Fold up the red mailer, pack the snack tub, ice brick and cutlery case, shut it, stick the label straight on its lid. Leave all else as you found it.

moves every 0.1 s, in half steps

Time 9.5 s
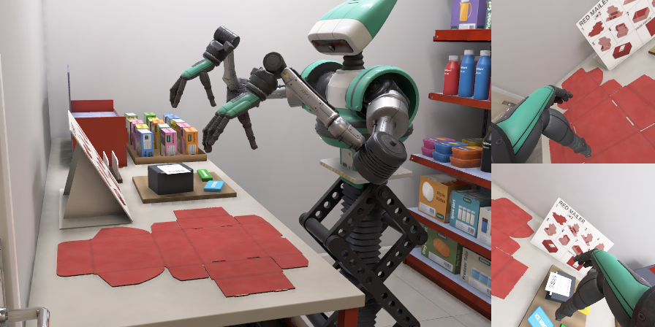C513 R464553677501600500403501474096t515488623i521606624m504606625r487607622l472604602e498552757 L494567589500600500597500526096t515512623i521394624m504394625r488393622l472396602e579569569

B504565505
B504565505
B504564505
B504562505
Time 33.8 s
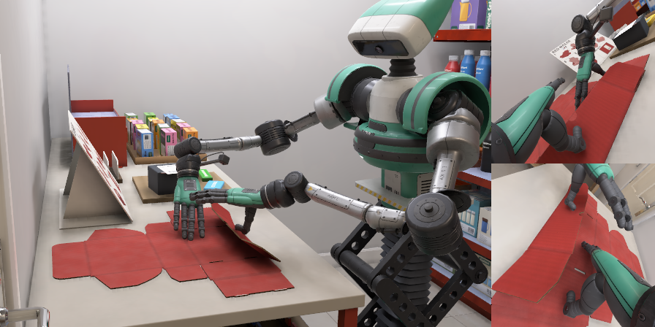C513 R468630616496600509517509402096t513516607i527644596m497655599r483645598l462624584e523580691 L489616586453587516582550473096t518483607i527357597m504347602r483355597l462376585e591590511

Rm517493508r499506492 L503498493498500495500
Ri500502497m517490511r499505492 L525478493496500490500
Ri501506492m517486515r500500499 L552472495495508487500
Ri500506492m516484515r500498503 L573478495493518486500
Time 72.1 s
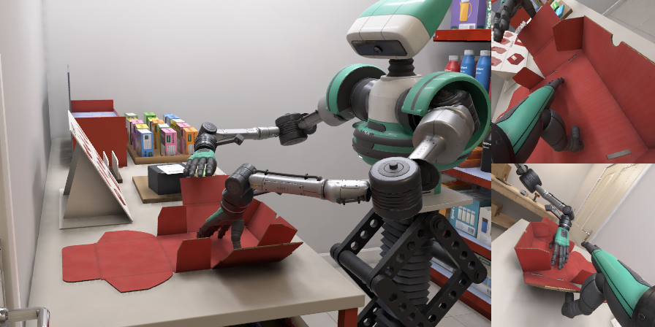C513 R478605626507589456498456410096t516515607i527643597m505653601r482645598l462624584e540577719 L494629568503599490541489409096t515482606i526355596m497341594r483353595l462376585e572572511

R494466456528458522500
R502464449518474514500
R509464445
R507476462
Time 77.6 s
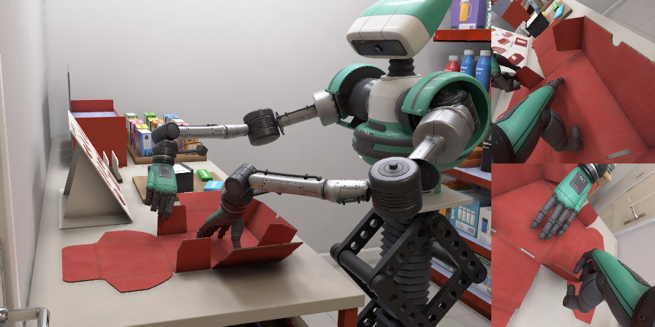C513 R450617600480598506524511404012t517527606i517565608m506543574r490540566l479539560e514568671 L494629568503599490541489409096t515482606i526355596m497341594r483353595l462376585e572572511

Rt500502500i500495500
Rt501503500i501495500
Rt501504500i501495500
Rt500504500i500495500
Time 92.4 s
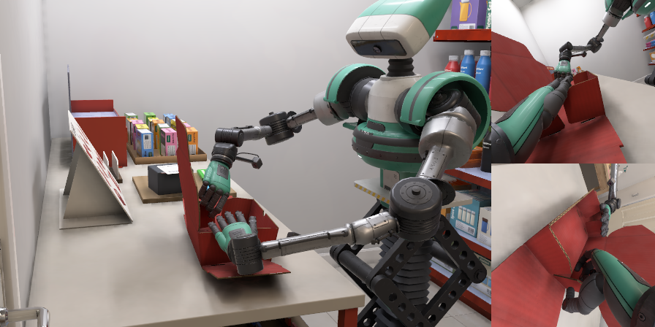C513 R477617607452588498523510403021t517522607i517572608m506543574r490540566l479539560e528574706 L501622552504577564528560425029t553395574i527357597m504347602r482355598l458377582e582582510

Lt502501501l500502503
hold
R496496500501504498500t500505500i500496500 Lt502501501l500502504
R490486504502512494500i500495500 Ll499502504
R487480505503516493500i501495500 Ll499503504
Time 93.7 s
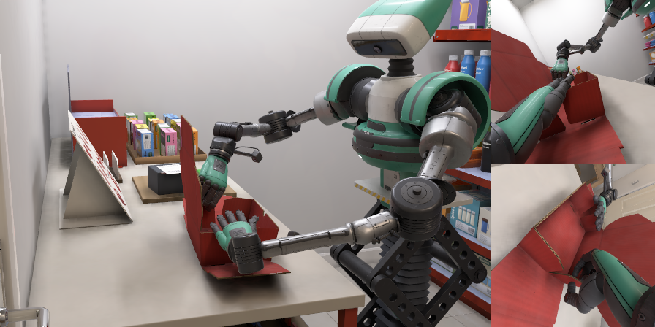C513 R476614609456590503515511402003t518532607i519557608m506543574r490540566l479539560e527573705 L501622552504577564527561425030t556396574i527357597m504347602r482355598l461377585e582582510

Rt500503500i501495500
Rt500503500 L503510499500500494500l498503503
R498504499t500503500i500497500 L509498499496500505500e518492483
R501506498t500501499i500498499 L518482503493500517500l498502502e539488468
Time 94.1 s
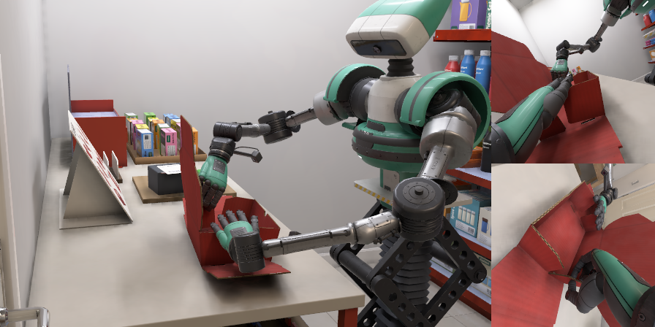C513 R476614609456590503515511402000t518535607i520552608m506543574r490540566l479539560e527573706 L502622552503577563527560425029t553395574i527357597m504347602r482355598l460379587e584581508

R504506500499500502500t501507495i501492495m500500498r500500498l500501498 L534466507492500529500e561486462
R506504502t502513491i503487490m500500497r500500497l501500497 L544462509493500534500l501498498e572486462
R506502502t502516490i503485489m500500497r500500497l501501497 L546464510493500532500t502500500l501497497
R504504502m500500497r500500497l501501497 L535478510495500522500
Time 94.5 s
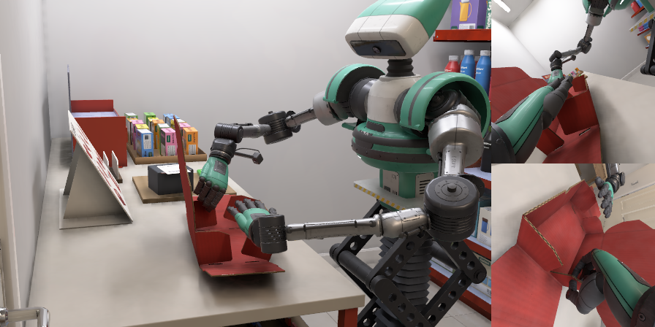C513 R476615609455589503515510402000t518537605i519551607m506544571r490540563l479539557e527574706 L509615554484580558513560421029t555396574i527357597m504347602r482355598l459378586e597578501

Ri503485490m500500497r500500497 L517488505497502512500l501499499
R499504502t502515492m500500497r500500497l500500498
Rm500500497r500500497l500500498
hold
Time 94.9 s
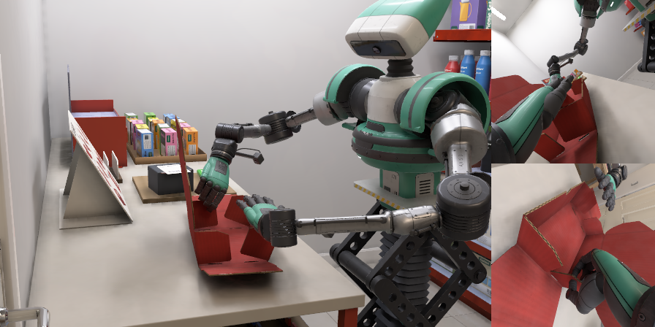C513 R477615609455589502515510402000t518537605i520551607m506544567r490540559l479540554e527574707 L511614554480580557509559420029t556396574i527357597m504347602r482355598l460377585e600577499

Rm500500497r500501498l500501498 L494508500502502496500
L479526498505506487500
L472538499507508483500
Ri503485489m500501498r499501499l500501499 L480534501505506489500
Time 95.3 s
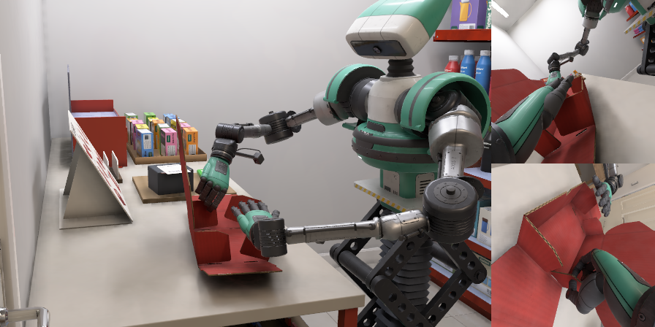C513 R477615609455589503515510402000t518537606i520551607m506544565r491541558l479541552e527574707 L508618554488579560510561422029t556396574i527357597m504347602r482355598l460377585e594580503

L489524500
L486512497500500496500
Rr500501499l500500499 L480506496
L477508497t500501501
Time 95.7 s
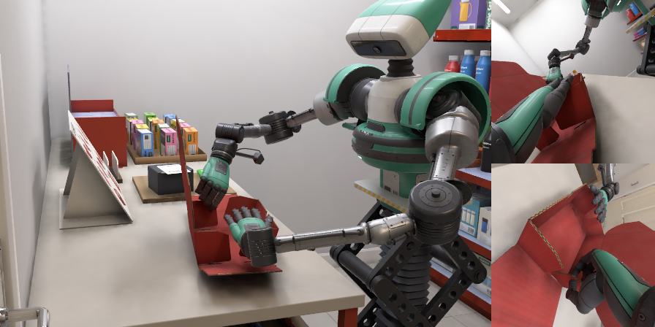C513 R477615609455589503515510402000t518537606i520551607m506545563r490542557l478542551e527574707 L505621554491579561512561422029t556396574i527357597m504347602r482355598l460377585e589582506

L481510499500500496500
R502508501499500502500 L484510498501500492500t500501501
R504510502 L487512499501500487500
R504512502501500503500 L494512500502500486500t499500502
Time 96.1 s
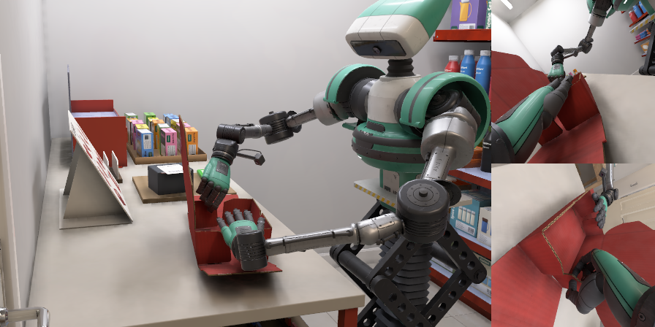C513 R477615609454589502515510402000t518537606i519551607m506545563r490542556l478542551e528574707 L502622553496579562515561423029t555396573i527357597m504347602r482355598l460377585e584582509

R503510503 L498512499502500484500
R501510503 L502512501503498482500t500501502
L504512502502498484500l500500499
L504516502502500486500t501501501l499500500
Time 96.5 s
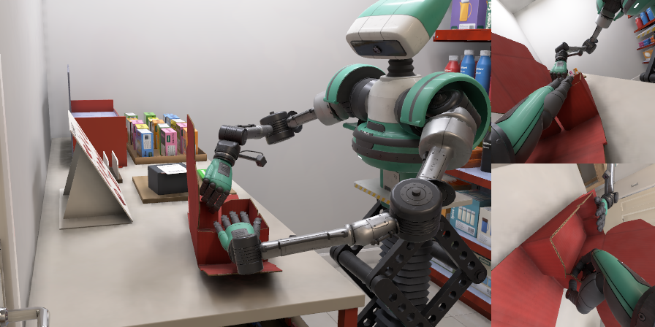C513 R478616609453588502515510402000t518537606i519551607m506545563r490542556l478542551e528574707 L503623553504577563522561424029t555396575i527357597m504347602r482355598l461376584e582582510

L502518501502500486500l498501501
hold
L500518500499500491500l498503504
Ll497503504
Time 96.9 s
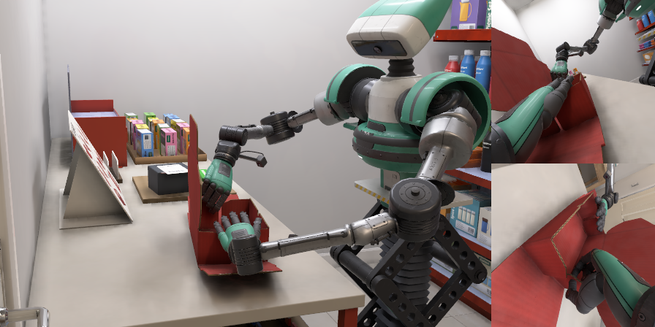C513 R478616609453588502515510402000t518537606i519551607m506545563r490542556l478542551e528574707 L503623553506577563523561424030t556396575i527357597m504347602r482355598l461375582e581582510

Ll497504504
Ll497503504
Rt501514493i503486490r500501500 Ll497503503
R496500500t500506497i501493496 L502518501501500487500l498504504e492498503
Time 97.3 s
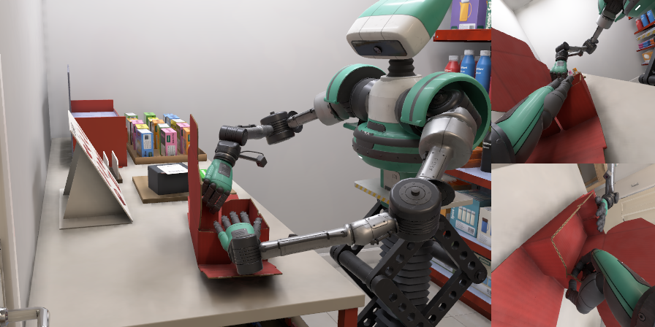C513 R478616609453588502515510402000t518537606i519551607m506545563r490543556l478542551e528574707 L503623553506577563523561424030t556396575i527357597m504347602r482355598l460375583e581582510

R498496499t500499500i500500501r500499500 L502520501502500486500l497504504e491498505
Ri500501500r500499500 L502522501502500486500l498505505
Rt500498500i500502500
Rt500498499i500503499 Lt499500500
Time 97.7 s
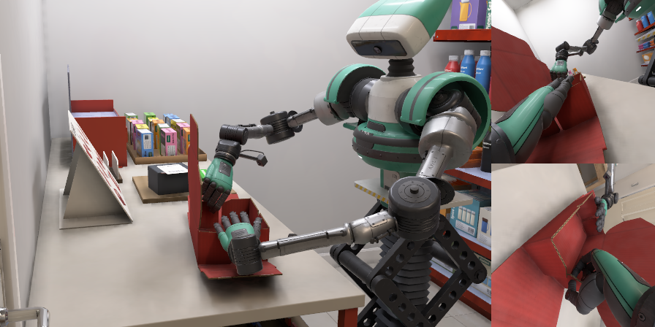C513 R479616609453588502515510402000t518535606i519552608m506545563r490542556l478542551e528574708 L503623553507577563524560424030t556396575i527357597m504347602r482355598l461377585e581581510

Rt500496501i500504499 Ll497505505
Rt499491500i498512500m500499505r500499504l500499504
Rt499487501i498516500m500498507l500499503 Lt499499500
R496500498t499489501i498514500m500499507r500499507l501498505 Lt501500500l498505505
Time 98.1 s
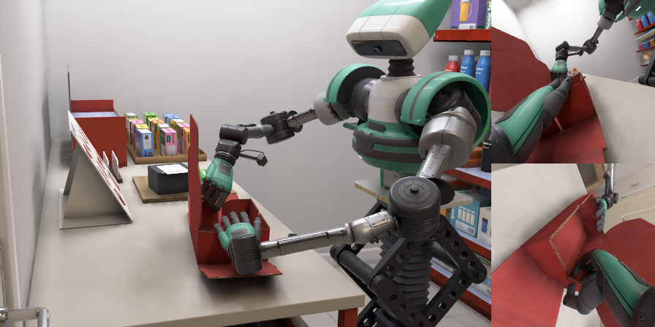C513 R479616609453588502515510402010t518528606i518561608m506544566r490541558l478541553e528574707 L503623554507577563523560424030t555396574i527357597m504347602r482355598l460378586e581581510

Rt499496500m500500506l500500503
Rr500500504l500501503
Rl500500502 Ll498504504
R496502498m500500501r500500502 Lt499500500l498503504
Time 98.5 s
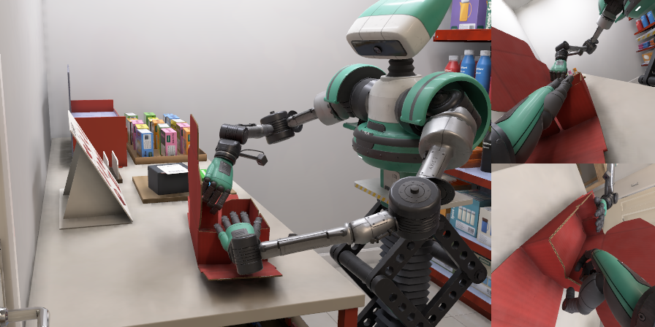C513 R479615609453588502515510402021t517522606i517572607m506543573r490541565l478540557e528574708 L503623554506577563523560424030t556396574i527357597m504347602r482355598l460379587e581581510

R507480499l501499502
R523450503 Ll498502503
R522430531498502488500 Lt499500500l497503503
R513426568495502474500
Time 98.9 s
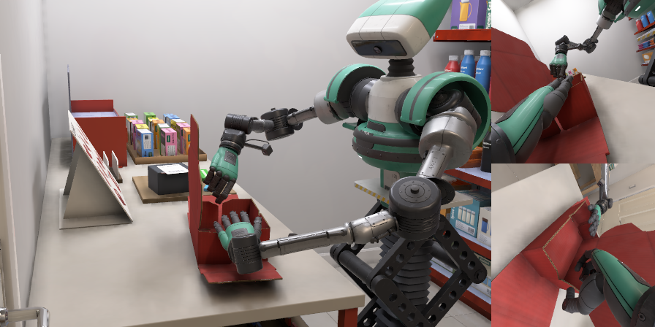C513 R483607612455589502514510402021t516522606i517572607m506543574r490541566l479539559e529571711 L503623553506577563523561424029t555396574i527357597m504347602r482355598l460376584e581581510

R498432599493502465500 Lt501500500l498506506
R488442614491502458500 Ll498506506
R483450616492502456500 L503526499502498484500l497502502
R481452609493502458500 Lt499500500
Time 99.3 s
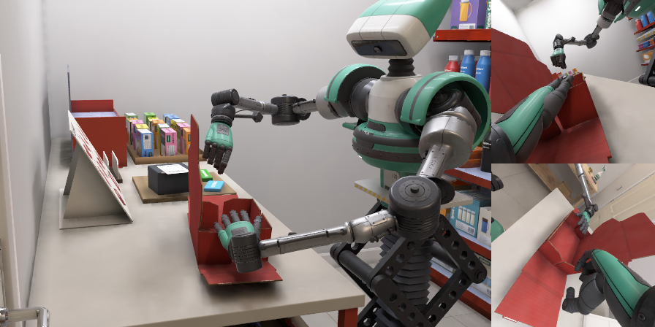C513 R483595631477597498514501401021t516522606i517572607m506543574r490541566l479539559e536561723 L503622554506577563523561424030t556396574i527357597m504347602r482355598l460379588e581581510

R484458593493502465500 Ll497501500
R486468576494502472500 Lt498500501l498505504
R489482547497500481500 Lt498499501l498506505
R492494520 Ll498506505
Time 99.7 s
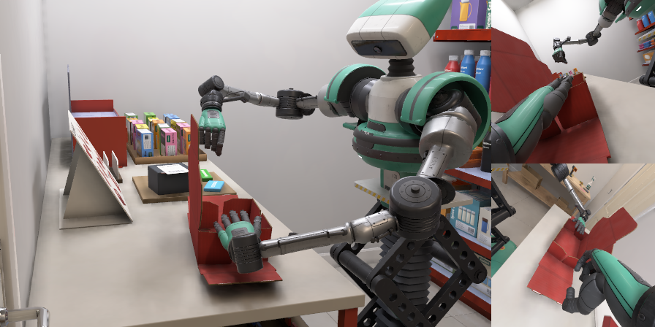C513 R482587650500600493512493401021t516522606i517572607m506543574r490541566l479539559e539557727 L503622554506577563523561424029t555396575i527357597m504347602r482355598l460378587e581581510

Lt499500500l497502500
Lt501500500l497501499
Lt501500500l497501498
Ll497501498
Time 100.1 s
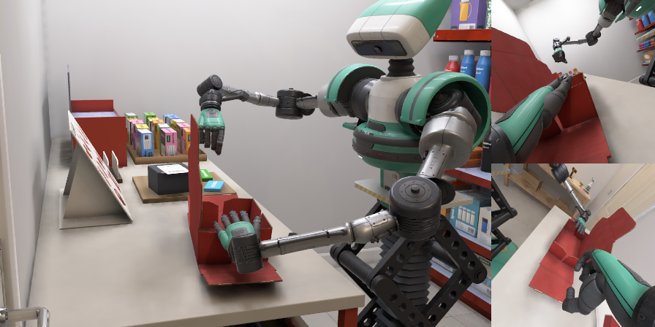C513 R482587650501600493513493401021t516522606i517572607m506543574r490541566l479539559e539557727 L503623553506577563524560424029t555396574i527357597m504347602r482355598l460377585e581581510

Rt501501500i500501501 L502524501502500486500
Rt518510504i499513506m499500510r500500502 Lt499501501l498502500
Rt540528500i501538507m498516537r499502524l500498508 Lt501502502l498502501
Rt547547487i505553499m497563549r495535551l495511534 Lt502502502
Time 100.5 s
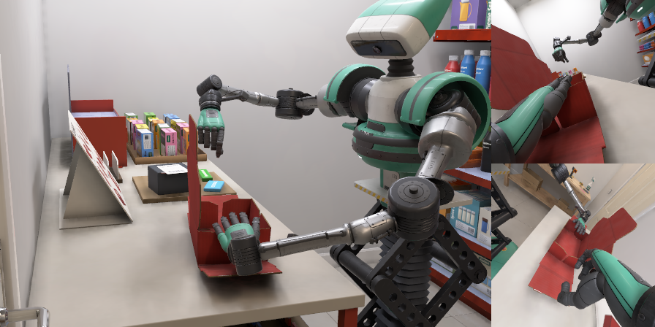C513 R482587650501600493513493401020t537532611i516589615m505544590r490539574l479539561e539557726 L503623553508577564525560424028t553395573i527357597m504347602r482355598l460378582e581581510

Rt530558472i509549487m499604517r493589538l485550542 Lt501501502l498501502
Rt501556466i508528486m500586491r494594507l480576519 Lt501501502l498501503
Rt487536476i505512491r497564479l484565493 Lt502502502
Rt487516491i503507493m500512490 Lt503502502
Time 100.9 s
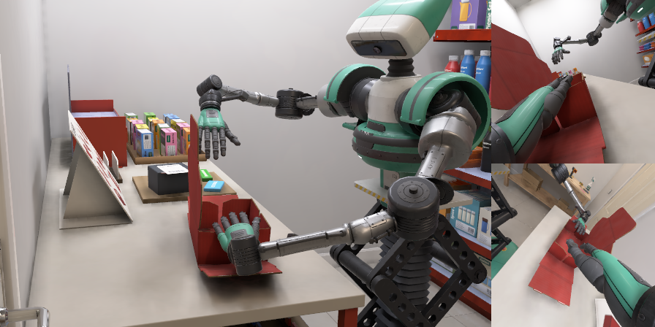C513 R482587650501600493513493401031t567595578i525638603m504645610r483630610l461601601e539557726 L503623553508577564525560424029t554395574i527357597m504347602r482355598l460376582e581581510

Rt492504499m500506494r500508491l501511491 Ll498503504
Rt497501501l502506494
Rr500502498 Lt503502502l498503504
R495514513m500501499 Lt502502502
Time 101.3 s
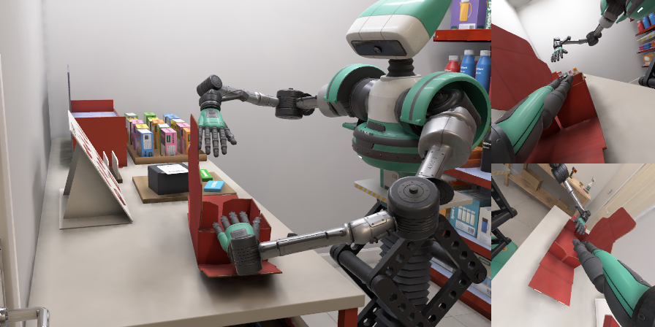C513 R482587650501600493513493401029t556604574i527643597m504653603r483645597l460622586e539557726 L503623554508577564525560424030t557396574i527357597m504347602r482355598l460376583e581581510

R490532535503500499500 Lt502502501l498503504
R487552557 Lt502502501l499503504
R485566574503498499500 Lt501501501l499504505
R486572583503496499500
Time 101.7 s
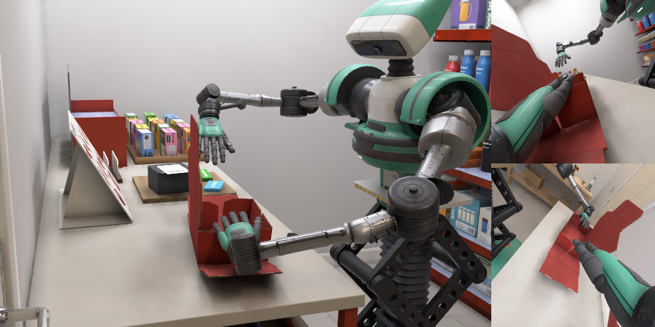C513 R480596661501600494513494401030t556604575i527643597m504654602r482645597l460623585e544556730 L503623554508577564525560424030t558397574i527357597m504347602r482355598l460376584e581581510

R485574585 Lt501501501l498504505
R483576584504498500500 Lt499500501l498504505
R483576584504498500500
R487578564 Lt498500501l498504504
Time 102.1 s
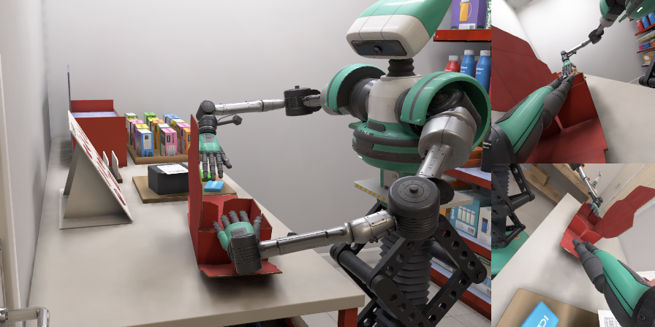C513 R478611680501600496515496401030t556604575i527643597m504654602r482645597l460623585e547556732 L503623554507577564524560424030t558397575i527357597m504347602r482355598l460376584e581581510

R491582537502498501500e497512497 Lt499500501l498505505
R495578513 Lt499500501
R496566498 Lt499500501l499504505
R503542467 Lt500501500
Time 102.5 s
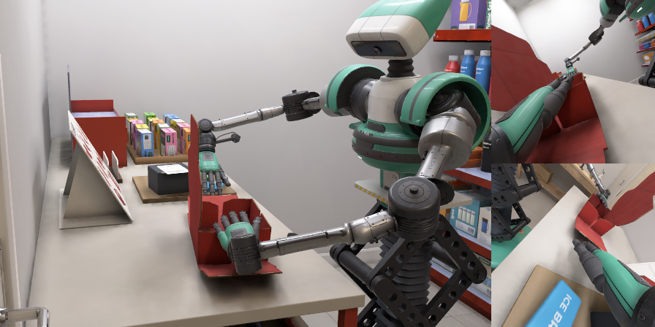C513 R477627685501600496516496401030t556604575i527643597m504654602r482645597l460623585e546559731 L503623554507577563524560424030t556396575i527357597m504347602r482355598l460377585e581582510

R508518432 Lt499500501l498504504
R509496430 Lt500501500l498505505
R505484452 Lt500499500
R500476468m500501499
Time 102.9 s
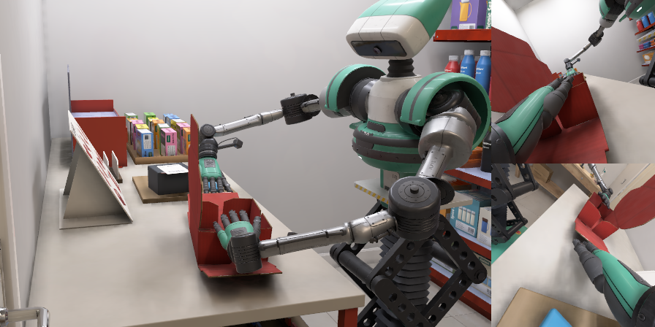C513 R479628674501600497516497401030t556604575i527643597m504653602r482645597l460623585e545561730 L503622554506577563524561424030t555397575i527357597m504347602r482355598l460378586e581581510

R501472466 Lt499499500
R502470458m500501498 Lt499500500
R506470448 Lt500500499l498503502
R506472448 Lt498499500l498503502
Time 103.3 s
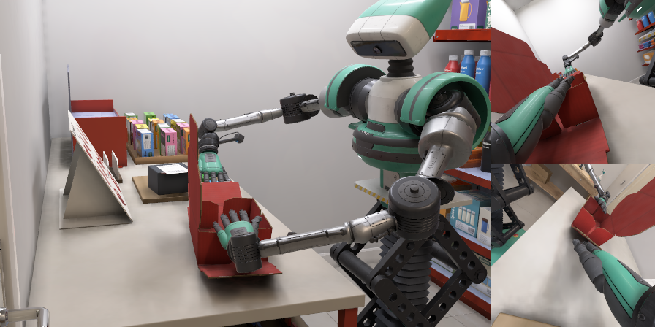C513 R481622665501600497516497401030t556604575i527643597m504654601r482645597l460623585e544561729 L503622554506577563523561424030t557397574i527357597m504347602r482355598l460378587e581581510

R504474454496500498500m501499500 Lt498499500l498503501
R503476456491500496500m501499501 Lt496498500l498503501
R505478450484500496500m500499501 Lt501500500l498502501
R505476446484500498500m500501500 Ll498501500
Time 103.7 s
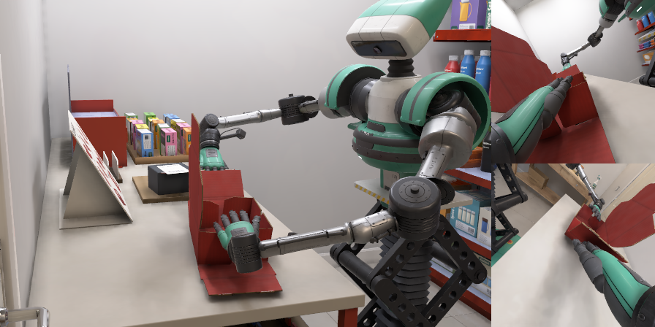C513 R482617657502600492516492402029t556604575i527643597m505653602r482645597l460623585e543562728 L503622553506577563524561424029t554395574i527357597m504347602r482355598l460378587e581581510

R506476442484500498500m500501499 Ll498501499
R505484457m500501499 Lt502501500l497500498
R499494480496500498500m500502498 Lt501501501l497500497
Rm500502498 Ll497499497
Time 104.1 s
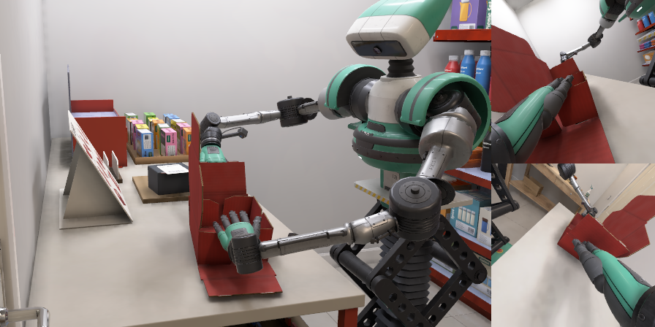C513 R484612647503599484515483403029t556604575i527643597m505652604r482645597l460623585e542564726 L503623553506577564524561424029t556396573i527357597m504347602r482355598l460375583e581582510

R496502498m500502497 Ll497499496
Ll498503501
Rm499502497 Ll499503502
Rm499501499 Lt501502502l499503503
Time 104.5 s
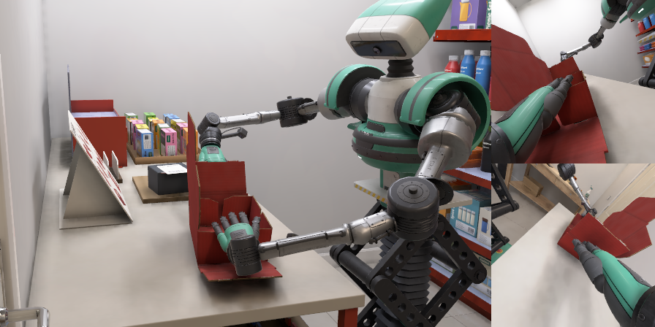C513 R484612647503599483515483403029t556604575i527643597m505652602r482645597l460623585e542564726 L503623553508577564526560424029t555395573i527357597m504347602r482355598l459376581e581582510

R499500497 Lt501502503l499501503
Rm499500500 Ll499502504
Rm499501499
Ll498503504
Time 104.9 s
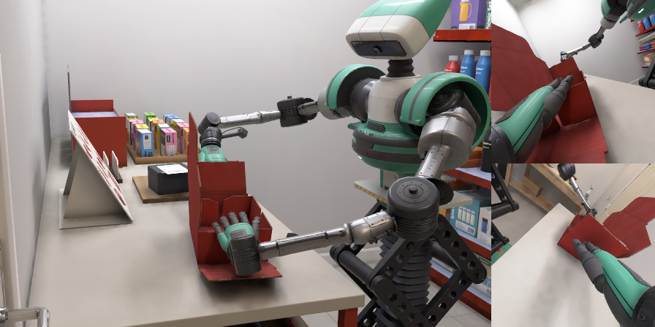C513 R484612647503599483515483403029t556604575i527643597m504652603r482645597l460623585e542564727 L503623553508577564525560424029t556396574i527357597m504347602r482355598l460376582e581582510

Rm500502499 Lt502502502l498503504
Rt501500500i500500501 Ll498503504
Rt514488507i499494507m501497503r500496504 Ll498503504
Rt522462524i498483516m501488510r501472519l501488511 Lt502502502l498503504
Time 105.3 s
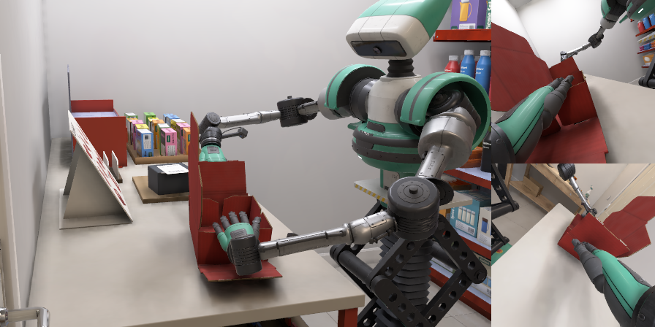C513 R484612647503599483515483403031t560601576i527642599m504651605r482644598l460623585e542564727 L503623553508577564525560424029t556396574i527357597m504347602r482355598l460376583e581582510

Rt508433540i498474520m502473517r504421515l508450518 Ll498503504
Rt470414542i498476517m502463516r507404476l516422494
Rt445426526i499483510m501472510r506434449l516436464 Lt502502502
Rt451454508i499488506m501482503r503477457l517473459 Ll498504504
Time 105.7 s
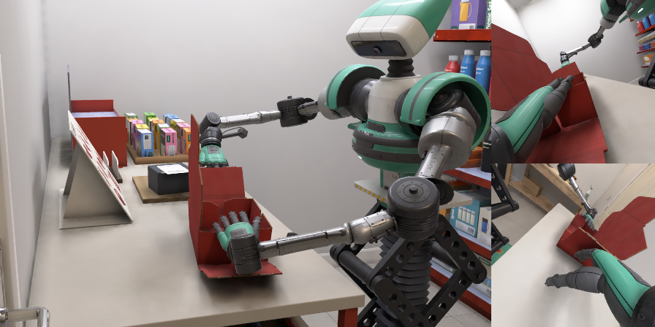C513 R484612647503599483515483403086t545512625i524613621m506613625r489542585l474542583e542564727 L503623554508577564525560424030t556396575i527357597m504347602r482355598l460376584e581582510

Rt472475498m500491501l506497480 Ll498504505
Rt490489497m500494500r500500495l500500494 Lt502502501
R497502497496500498500t495502500i500495502m500495500l500500497
R501504487486500497500t498512501i500490502m500493500 Lt500502501
